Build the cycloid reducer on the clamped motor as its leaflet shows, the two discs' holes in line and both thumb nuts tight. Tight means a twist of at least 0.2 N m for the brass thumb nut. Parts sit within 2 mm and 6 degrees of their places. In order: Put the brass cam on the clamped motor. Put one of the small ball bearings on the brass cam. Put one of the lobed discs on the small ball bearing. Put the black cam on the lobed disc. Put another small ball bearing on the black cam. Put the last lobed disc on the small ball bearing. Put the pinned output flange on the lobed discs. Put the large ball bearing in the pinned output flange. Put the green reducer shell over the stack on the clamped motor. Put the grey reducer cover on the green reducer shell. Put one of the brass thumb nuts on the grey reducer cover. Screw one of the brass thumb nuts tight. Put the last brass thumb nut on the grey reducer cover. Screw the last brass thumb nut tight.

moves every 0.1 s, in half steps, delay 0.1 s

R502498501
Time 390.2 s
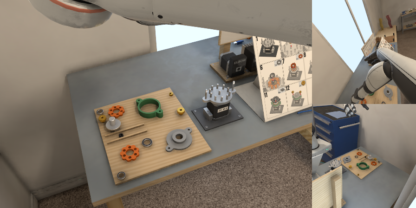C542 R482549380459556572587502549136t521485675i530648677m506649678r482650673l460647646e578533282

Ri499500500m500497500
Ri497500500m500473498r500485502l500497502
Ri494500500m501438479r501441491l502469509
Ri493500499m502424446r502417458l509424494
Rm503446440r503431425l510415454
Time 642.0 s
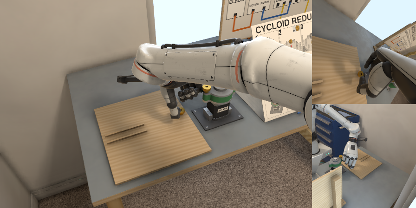C542 R509650408520598494532500595021t524537654i524597656m509562605r486557594l470555585e555553305

R503498499
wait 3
R503502499t500505500i500496500
R505508498
R505514498i500499500
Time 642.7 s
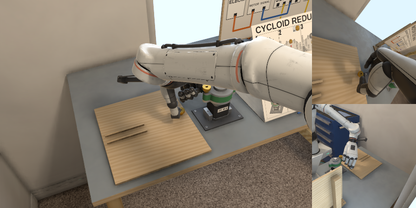C542 R510651408520598493532500595018t524539655i524595656m509562605r486557594l470555585e555553305

R503516499t501509497i501493497m500499497r500500497l500501498
R501514498t500498500i500499500m500499500r499500500l501500500
R501508498t500504498i501492498m500500498r500500498l501500498
Rt500496502i500502502m500500502r500500502l500500501
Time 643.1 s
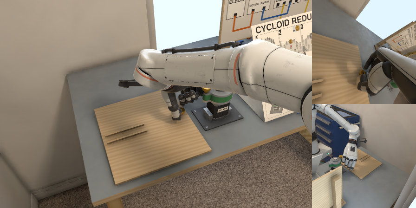C542 R510654408520598493532500595011t524544653i525591655m509561604r486557593l470556584e555553305

Rr500500501l500500501
hold
Rt500499500
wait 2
Rt500505500i500495500
hold
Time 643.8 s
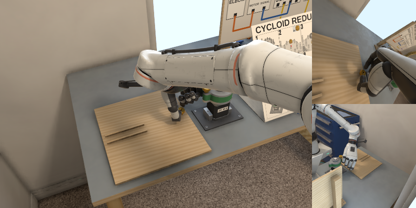C542 R510654408520598493532500595014t525542654i525592657m509561606r486557594l470556585e555553305

Ri500495500
Rt500498500i501495500
Ri501495500
Rt500499500i500499500
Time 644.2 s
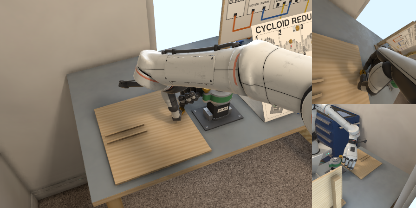C542 R510654408520598493532500595007t525546655i525586657m509561605r486557594l470556585e555553305

Rt500503499i500499498m500500498r500500498l500500498
Rt500503499m500499495r500500496l501500496
Rt500504499i500497499r500500496
Rm500500495r500500496l501501496
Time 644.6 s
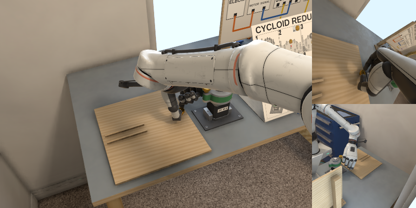C542 R510654408520598493532500595007t524545654i526584656m509561603r486557592l470556583e555553305

Rm500500495r500500496l501501496
Rt500504499r500501496
Rm500501496r500501496l500501497
R503494499i501496499
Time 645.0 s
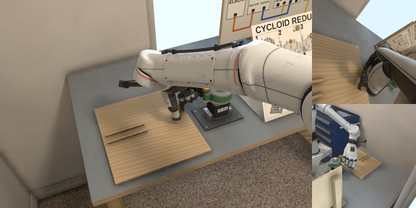C542 R510654408520598494532500595006t524545655i525584656m509561597r486557586l470557578e555553305

R502486501m500501497r500501497l500501498
R503472503500498500500t501505498i501495498m500501497r500502498l500501498
R503458508500496500500r499502498
R500444520500492500500m500501498r499502498
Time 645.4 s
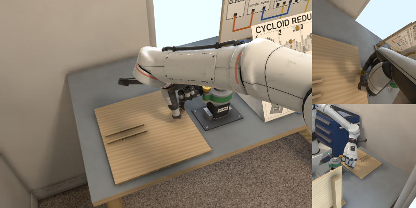C542 R510652409520598494531500595007t524545655i526584657m509562593r486559583l469558575e555553305

R500432535500484500500m500501498l500501499
R502430551500476500500t500506498r500501498
R505428565500466500500r500501498l500500499
R509432576500456500500t500507497i501494497m500500499
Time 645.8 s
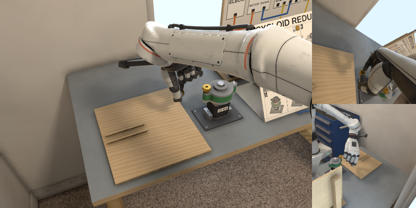C542 R510638416520598496520500598007t525545655i526584657m509564590r486560581l469559574e557553305

R515436582500448500500i501493497l501500499
R521446574502444501500t501508497
R525456559503444503500
R529466543503448503500
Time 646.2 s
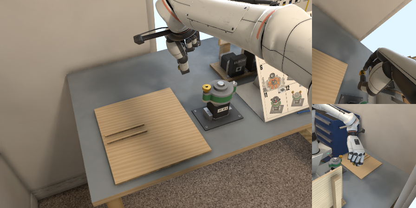C542 R512625433522598502483502598007t524545655i525584657m509564589r486561580l469559572e559554310

R534474528503450503500
R536480513503452503500
R540482504503452503500
R543488490501452503500
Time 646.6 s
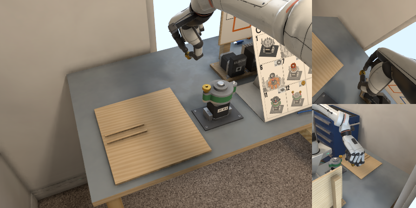C542 R518619441519598510446501584007t525546655i525584657m509564589r486561580l469559572e564553311

R548492479499452502500
R552494466499452502500
R557498453497450501500
R561500443497450501500
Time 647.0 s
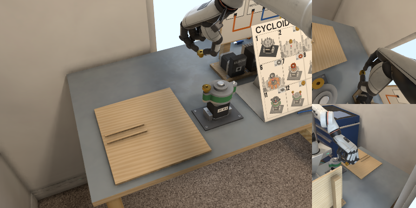C542 R529617436512598518416500555007t525546655i525584657m509564589r486561580l469559572e570552308

R563506434497452501500
R562510426496456500500
R551514431494464499500
R543516440494470499500
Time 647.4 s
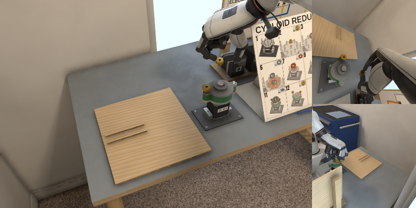C542 R542618423504597523403499523007t525546655i525584657m509564589r486561580l469559572e574550301

R534518451494478498500
R524518465494484498500
R514518478494490499500
R507514488
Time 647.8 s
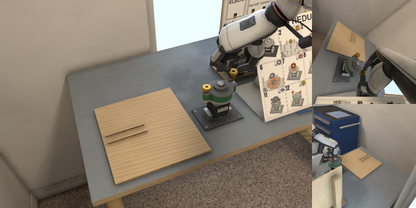C542 R548621415501597523400499508007t525546655i525584657m509564589r486561580l469559572e575550299

R503508493
R500504496496500498500
R499500497
hold
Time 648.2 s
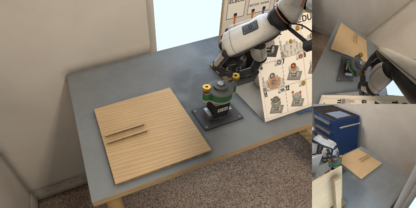C542 R549623413501598521400500507007t525546655i525584657m509564589r486561580l469559572e575550300

hold
hold
hold
R500500500495500502500
R502500501491500505500
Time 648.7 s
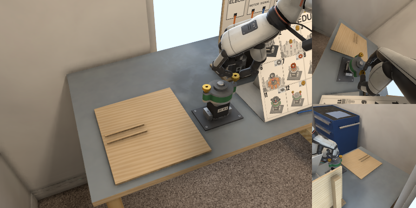C542 R549623413501598520400500507007t525546655i525584657m509564589r486561580l469559572e575550300

R501504503489500504500
R499506502491500505500
R500508500494500504500t500507497i502492496
R503504499
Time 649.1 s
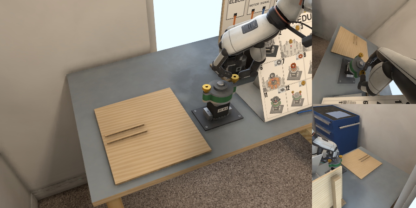C542 R548625413497599513400497507007t525546655i525584657m509564589r486561580l469559572e575551305

R501502498
hold
hold
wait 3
R501502498500506500500
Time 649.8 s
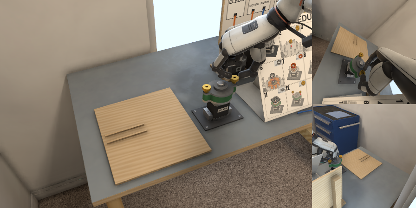C542 R549625413497599512400496507007t524546655i526584657m509564589r486561580l469559572e576551306

R501502498500534500500
R501502498503564499500
R499500497503572499500
R500500496502568501500
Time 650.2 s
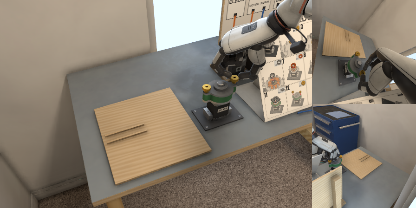C542 R549625413503599512410497543007t524545655i526584657m509564589r486561580l469559572e574549294

R499500497504564502500
R499500497504558500500
R499500497503552499500
R499500497503548499500
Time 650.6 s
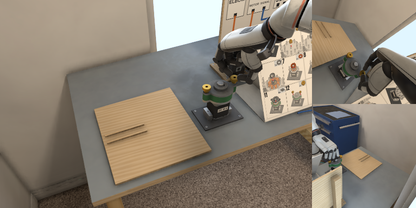C542 R549625413507599509437498578007t523545655i526584657m509564589r486561580l469559572e574548282

R499500497503546499500
R497498497502546501500
R496498498502544501500
R496498498503544499500
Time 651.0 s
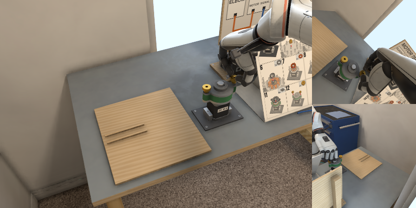C542 R550625413510599506464498593007t523545655i526584657m509564589r486561580l469559572e574549278

R496498498503546499500t504508497
R496500498501548498500
R496500498500552500500
R496500500500558500500
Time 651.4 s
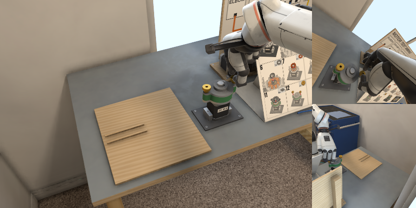C542 R550625413512599503498497600006t523546655i526582656m509564589r486561580l469559572e575549278

R496500500501560498500
R496500500499572497500
R497500501498584499500t503506497i500496498
R498498506501558498500t500501500i499503502
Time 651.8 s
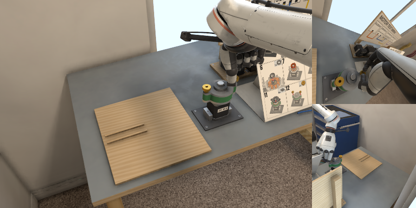C542 R549625412511599497547497588001t525548654i527577653m509564589r486561580l469559572e573548286

R498500504499522497500t498494502i499509503m500499503r500499502l500499502
Rt498488502i498513502m500499507l500498505
R501500498t499491501m500499508r500497509l501496506
Rt500495500i499506500m499500509r500498506l501498507
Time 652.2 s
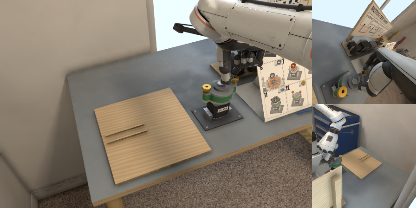C542 R549625413511599495563497578012t524542655i525588656m509562594r486560582l469557576e569549293

Rt501500500m499500508l501500505
Rm500500506r500500503l501501504
Rm500500503
Rm500500502r500500503l500500502
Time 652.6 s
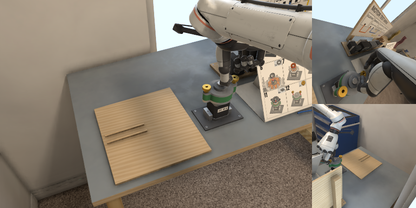C542 R549625413512599495562497578015t524541655i525592656m509562604r486558589l469556582e569549294

Rr500500503l500499502
Rr500500503
hold
R501498498499496497500l501500500
R505500498489462489500r500499501
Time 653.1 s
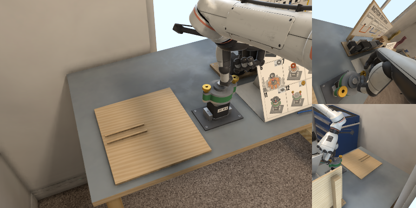C542 R549625413512599495562497578015t524541655i525592656m509562605r486558593l469555585e569549294

R509504495483424480500
R509502495487414484500
R503502497496420494500
R501502498500428500500
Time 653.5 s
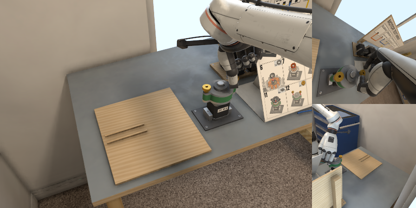C542 R551626412525597494522501598015t524541655i525592656m509562605r486557594l470555585e572549288

R501502498502440501500
R502500501503450503500
R502500501503454503500
R502500501501454503500
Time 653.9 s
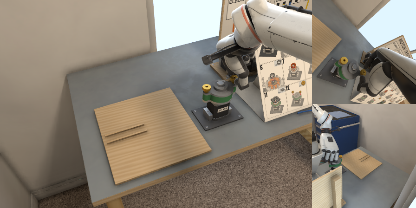C542 R551627413526596507471501596015t524541655i525592656m509562605r486557594l470555585e575549279

R502500501501456503500
R502500501501456503500
R503502499499456502500
R500502500499456502500
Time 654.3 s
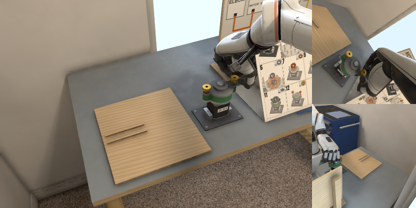C542 R550627413523596514444501583015t524541655i525592656m509562605r486557594l470555585e574549278

R499502502499454502500
R500502500499450502500
R502502501499448502500
R501500503499446502500t500501500i500499500
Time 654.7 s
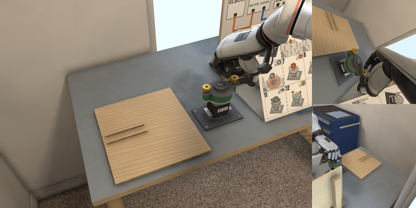C542 R550628414516596521418501558015t524541655i525592656m509562605r486557594l470555585e574548283

R500500500497462501500t500505500i500495500
R500502500497484501500
R500500500499512502500t500501500i500499500
R501498498499536502500t501504497i501496497m500500498r500501498l500500498
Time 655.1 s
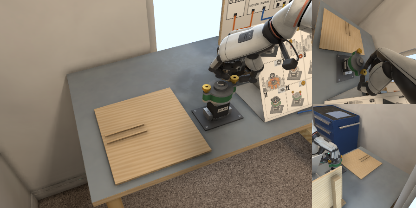C542 R549628414509596525406500533010t524544655i525589657m509562605r486557594l470555585e574549290

R501498498499548502500t501512494i502488494m500500495r500500496l501500496
R501498498500552500500t502520490i503481490r500500496
R499496497502552501500t502518492i503484492m500500495r500500496l501501496
R499496497503548499500t502518493i503484493m500500496r500500496l501501496
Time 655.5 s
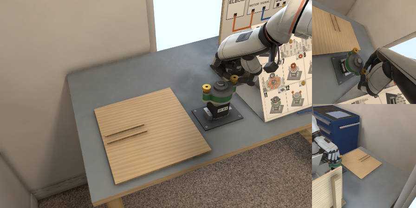C542 R550629414516597519421501561006t524546653i525585654m509562601r486557590l470556581e574548283

R499494497503546499500t502516494i502486494m500500496r500500496
R499494497503544499500t502514495i502488495m500500496r500501496l500501497
R499496497503544499500t503512495i502490496m500500496r500501496l500501497
R498496499503544499500t502508497i501493498m500500496r499501496l500501497
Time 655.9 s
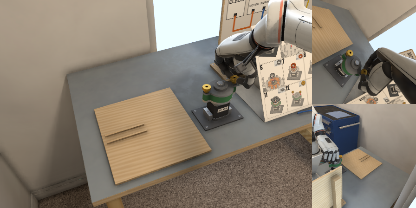C542 R551629413522597513447501585006t524547654i525586655m509562595r486557585l470557577e574549279

R498496499502546501500t502506498i501495498m500500496r499501496l500501497
R498498499500548500500t501504498i500496498m500501497
R498498499501550498500t501503499i500498499m500502498r500502498l500501498
R498496499501552498500t501502499i500498499r500502499l500501500
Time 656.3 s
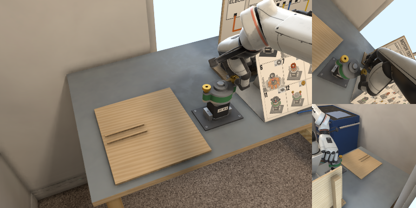C542 R551629413524597505479500598007t524546654i525586656m509562590r486558581l469558573e575549280

R500498500501558498500t501502499i500499499m500500502r500502501l500500501
R501498498499576497500i500498499m500499503l501499502
R501498498499584497500t501502499m500500502r500500501
R500498500499558497500t500501500i500499500m500501499r500500499l500500499
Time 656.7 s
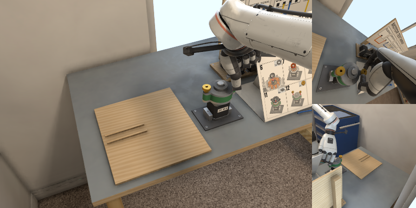C542 R551629412523597491534500594009t524545654i525587656m509563592r486560581l469558574e570549292

R500498500499516497500t499500500i500501500m500501498
R500498500499464497500t500499500m500500498r500500499l500501499
R500498500499424497500t501498500i500502500
R501496498501418498500t501497500i500503500
